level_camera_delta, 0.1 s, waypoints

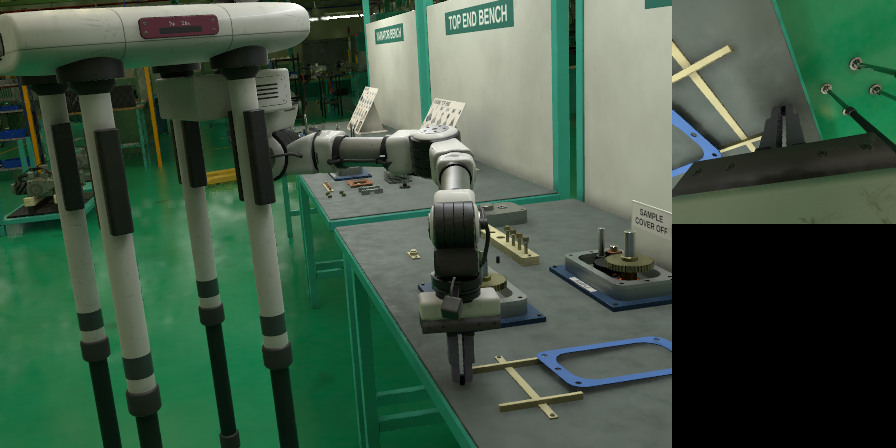R 145 469 951, 0 100 0, -100 0 3, 6. Base. Camera 1309, -2 23 97, 100 9 0

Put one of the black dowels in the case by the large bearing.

R501493502499500500494 B500500500
